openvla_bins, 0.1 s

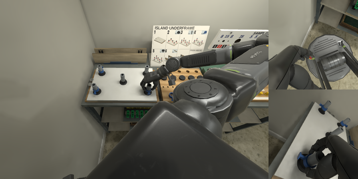R 92 -6 651, -1 60 80, -100 -7 4, 33, tips 15 21 124, 24 69 125, 6 70 125, -10 42 56, -22 42 51. L -184 448 449, 68 55 49, 56 3 -82, 96, tips 15 12 123, 21 -106 124, 4 -106 125, -13 -107 122, -28 -104 102. Base. Head -46 54. Camera 1416, 1 -58 -81

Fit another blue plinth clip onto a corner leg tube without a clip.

128 121 119 128 128 128 102 128 126 128 128 130 128 128 130 128 128 128 128 128 128 128 128 128 128 128 128 128 255 128 128 128 128 128 128 128 128 128 128 128 128 128 128 128 128 128 128 128 128
